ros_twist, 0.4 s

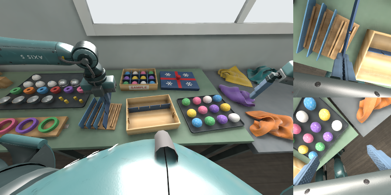R 371 -383 213, -1 0 -100, -35 -94 0, 110. L 359 225 125, 0 1 -100, 28 -96 -1, 2. Base. Head 8 48. Camera 107 11 460, 66 9 -74, 14 -99 0

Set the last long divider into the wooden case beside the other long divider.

right_twist: {linear: {x: 0.000, y: 0.000, z: 0.000}, angular: {x: 0.00, y: 0.00, z: 0.00}}
right_gripper: {position: 0.110}
left_twist: {linear: {x: 0.002, y: -0.163, z: 0.000}, angular: {x: 0.00, y: 0.00, z: 1.28}}
left_gripper: {position: 0.000}
cmd_vel: {linear: {x: 0.000, y: 0.000}, angular: {z: 0.000}}
head: {pan: 0.00, tilt: 0.00}
